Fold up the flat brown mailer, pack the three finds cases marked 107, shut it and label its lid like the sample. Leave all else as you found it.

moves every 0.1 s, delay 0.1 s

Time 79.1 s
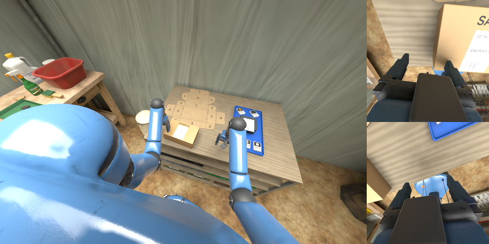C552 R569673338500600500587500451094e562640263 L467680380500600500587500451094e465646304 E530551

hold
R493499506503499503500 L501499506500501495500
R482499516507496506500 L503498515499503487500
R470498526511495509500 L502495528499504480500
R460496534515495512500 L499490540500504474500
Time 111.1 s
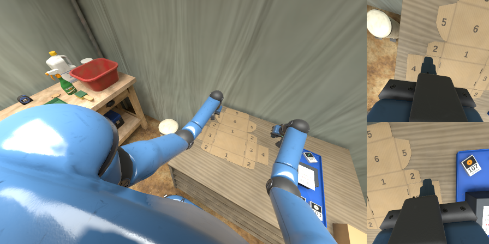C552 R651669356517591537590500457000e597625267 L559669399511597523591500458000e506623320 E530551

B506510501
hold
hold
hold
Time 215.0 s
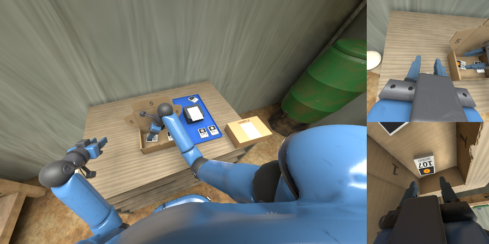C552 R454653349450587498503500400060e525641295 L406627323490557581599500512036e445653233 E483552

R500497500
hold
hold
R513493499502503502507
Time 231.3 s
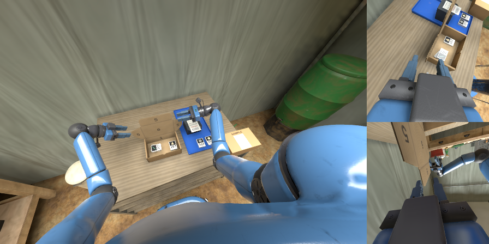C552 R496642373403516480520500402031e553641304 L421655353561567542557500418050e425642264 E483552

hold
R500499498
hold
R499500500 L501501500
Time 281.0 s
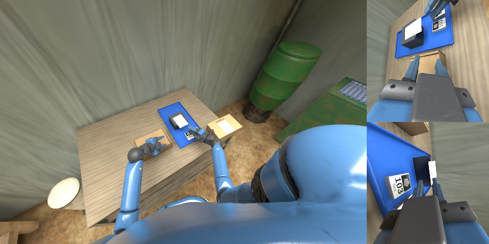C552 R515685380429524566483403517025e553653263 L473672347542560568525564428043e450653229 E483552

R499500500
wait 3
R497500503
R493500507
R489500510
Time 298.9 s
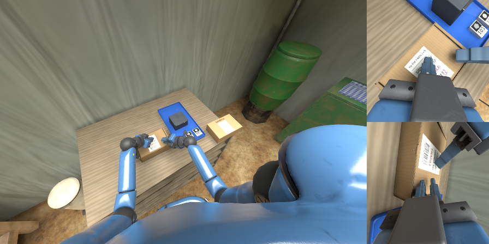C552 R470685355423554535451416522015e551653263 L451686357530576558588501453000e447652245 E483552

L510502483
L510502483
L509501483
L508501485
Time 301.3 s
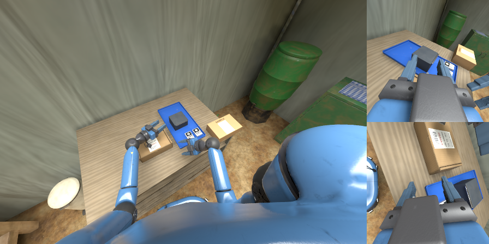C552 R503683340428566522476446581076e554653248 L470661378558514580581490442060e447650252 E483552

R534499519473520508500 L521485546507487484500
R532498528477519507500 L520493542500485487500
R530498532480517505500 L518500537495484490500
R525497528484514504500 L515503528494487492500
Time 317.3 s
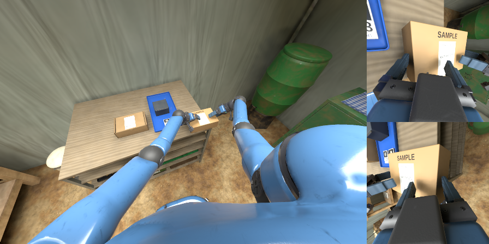C552 R561682408437577511572553545070e575617327 L524682396545577545585447506094e473616296 E483552

hold
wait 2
R497497499 L502496500
R497494499 L502493500
R497489498 L502488499
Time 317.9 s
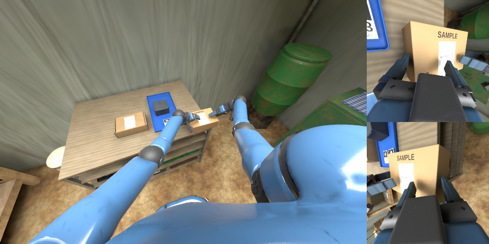C552 R561682408437577511572553545068e575618327 L524682396545577545585447506094e473616296 E483552

R497485498 L503484499
R497483498 L503481499
R497483498 L503481500
R497489498 L502488500
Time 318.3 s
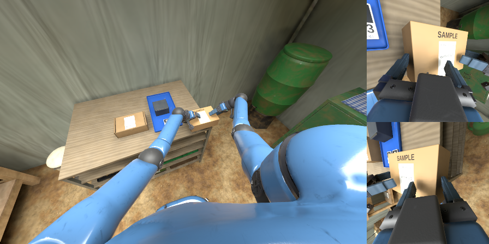C552 R561676408437577511572553545068e574620326 L524676396545577545585447506094e473619294 E483552

hold
hold
L503498500
hold
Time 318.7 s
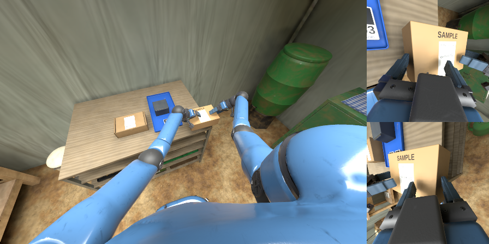C552 R561674408437577511572553545068e574620325 L524674396545577545585447506094e472619294 E483552

R497499498499500501496 L502498499
R492499496 L497498497
R485499492 L491497493
R477497487 L483496488
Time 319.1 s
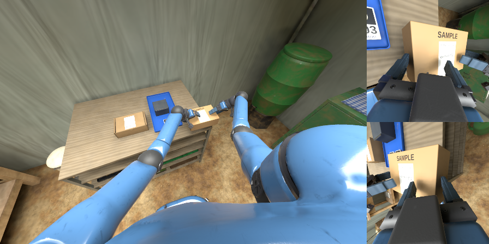C552 R560673407437577511573553544065e573621325 L522673395545577545585447506094e472620293 E483552

R469496483 L475495485
R461496478 L467495480
R455496474 L461495476
R453497473 L459496475
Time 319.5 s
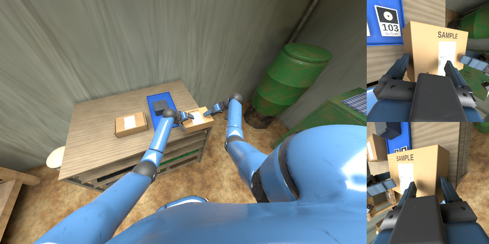C552 R546672399438577511573553544065e567631316 L509672387544577545585448506094e465631285 E483552

R453498473 L459497476
R452500475 L458499478501501499500
R451500478 L457499480
R450500479 L456499481
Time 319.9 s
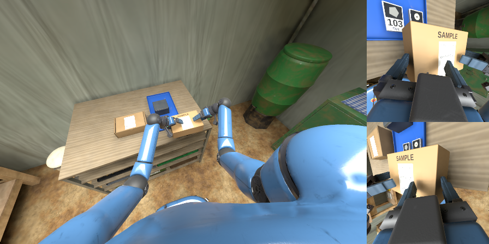C552 R527671389438577511573552544065e558640305 L490671377544577545585448506094e456640274 E483552

R450500480 L456499482
R450500481 L456499483
R450499481 L456499483
R450499481500500502500 L456500483
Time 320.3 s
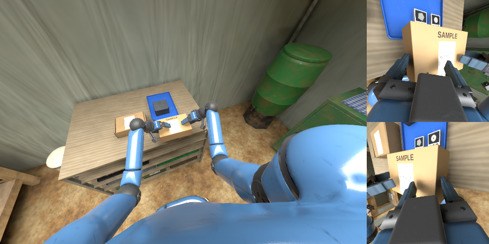C552 R506671381438577511573553544065e551645298 L469671369545577545585448506094e448645266 E483552

R449499481 L455500484
R449500481 L455499483
R450500481 L456499483
R450499481 L456500484
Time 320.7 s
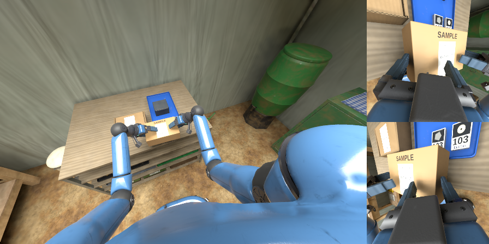C552 R485672373437577512573553543066e544646292 L448671361544577545585448506094e442646261 E483552

R450499481 L456500483500501498500
R450499481 L456499483
R449499481 L455499483501501499500
R450499481 L455499483
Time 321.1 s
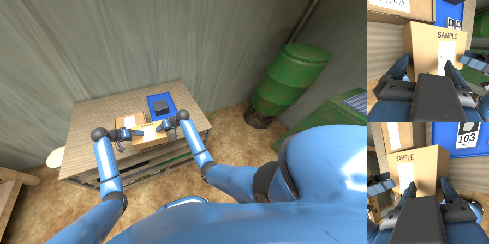C552 R465672366437577512573553543066e538646290 L427671354545577545585447505094e435647258 E483552

R450498480 L456500483500501499500
R450498481 L456500484
R450499481500500501500 L456500484
R449499481 L456499483
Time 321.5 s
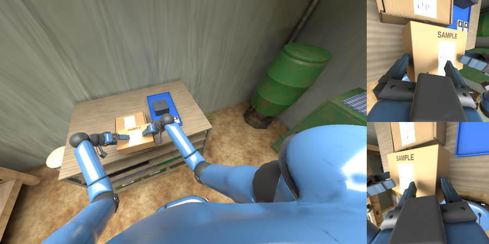C552 R444672358437577512573553543066e530645289 L407671347545577545585448505094e428645258 E483552

R449499481 L455499483
R449498483 L455499486
R448498485 L454500488
R447498487 L453500490
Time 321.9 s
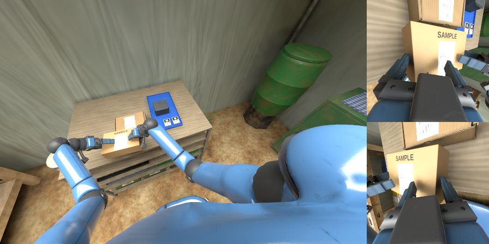C552 R423672351438577513574552543066e519641290 L386671340545577545585448505094e417641259 E483552

R448498489 L453500491501501499500
R451501490 L457503492
R456504490 L462506493
R463506491 L469508494
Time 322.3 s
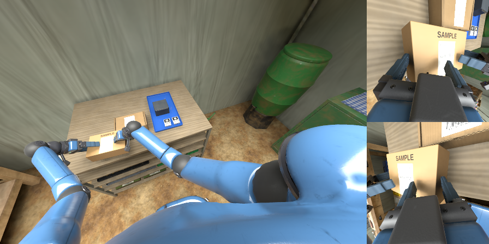C552 R402673347438577512574552543066e506632293 L365672336545577545585447504094e404633261 E483552

R470506493 L476508495
R478505495 L484507497
R485503496 L491505498
R490501496 L496503499
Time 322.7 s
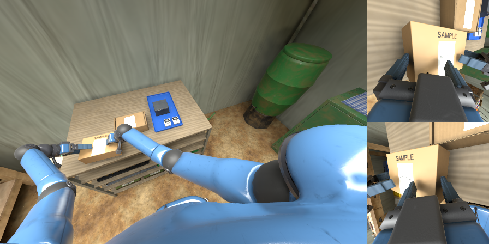C552 R392676345438577512574552543066e496623295 L354675334545577545585447504094e395624263 E483552

R493500497 L498503499
R495505498 L501507500
R496510498 L503511500
R497510498 L503512501
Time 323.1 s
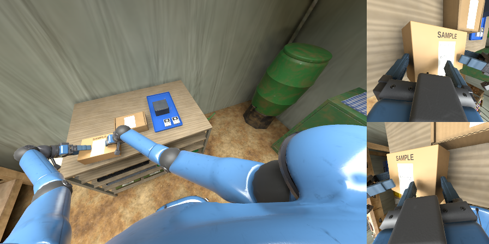C552 R390679345438577512574553543066e493620296 L352678333545577545585448504094e392622264 E483552

R497507498 L503510501500501498500
R498505499 L504507500
R498503499 L504504500
L504502500
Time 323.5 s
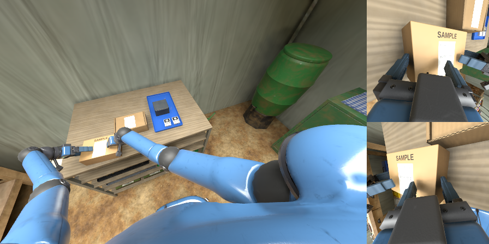C552 R390683344438577512574553543065e493619296 L352682333546577544585447504094e391620264 E483552

hold
R497498498
hold
R497498498500500501529
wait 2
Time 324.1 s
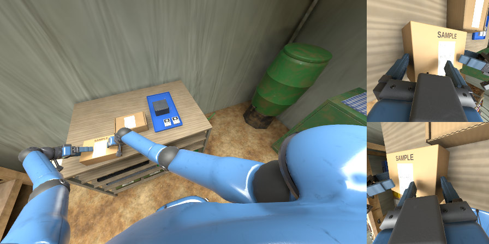C552 R390683344438577512574552543065e492619296 L352682333546577544585447504094e391620265 E483552

hold
R498498499
hold
R501499501 L500499500
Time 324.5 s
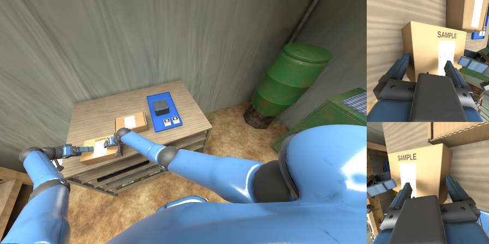C552 R389683344437577512573553543091e492618296 L353682334546577544585447504094e391620265 E483552

R504496501 L497496499
R507490500 L494490497
R509480498 L494480493
R511471496 L494471491
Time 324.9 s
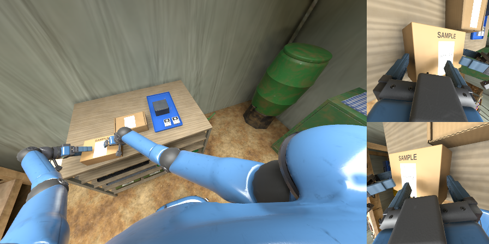C552 R390681344437577512573553543094e494621295 L351680333547576544584446504094e390619265 E483552

R511466493502500501500 L495466487502500501500
R512464489504500502500 L495462484505500501500
R514463484509499503500 L496462480510500502500
R516464482513499504500 L495464476513500503500
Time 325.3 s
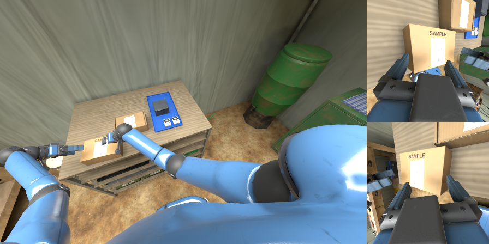C552 R395667341436575515572553544094e501630291 L349666328546575547585447502094e391623260 E483552

R515470483513500504500 L497470477513500503500
R512477486511501503500 L498476482511500503500
R506487493506500501500 L499488491506501502500
R502496499502500500500 L500497498
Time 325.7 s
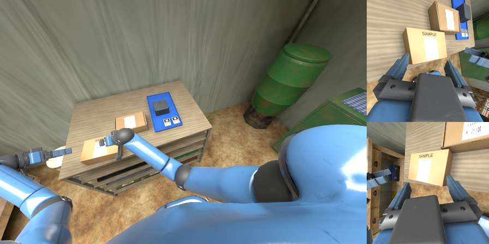C552 R401654335432569526570548553094e509638282 L347654319542569559587452494094e394630252 E483552

hold
R499501500
hold
L500499499
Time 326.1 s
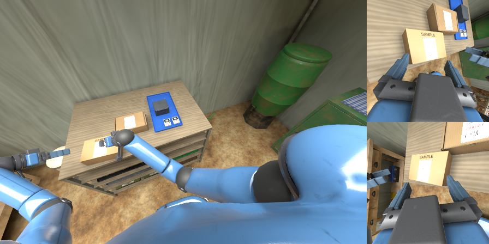C552 R402652334432567529570547555094e509639281 L347652317542567561588453492094e394630250 E483552

hold
R500500499
hold
hold
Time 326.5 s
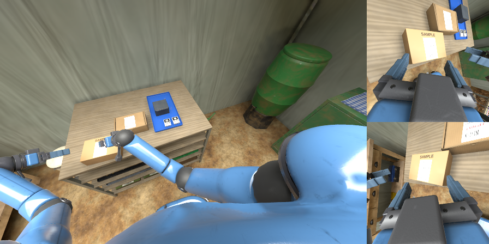C552 R402652334432567529570547555094e509639282 L347652318542567561588453492094e394630251 E483552

hold
hold
hold
hold
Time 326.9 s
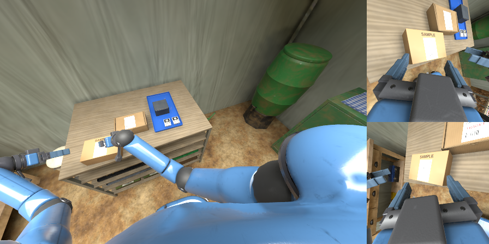C552 R402652333432567529570547555094e509639281 L347652318542567561588453492094e394630251 E483552

hold
hold
hold
hold
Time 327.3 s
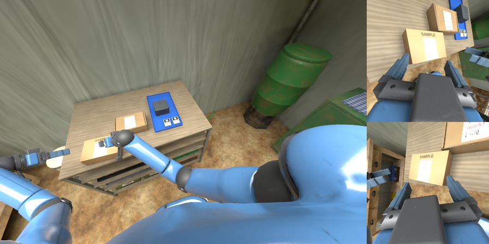C552 R402652333432567529570547555094e509639281 L347652318542567561588453492094e394630251 E483552

done
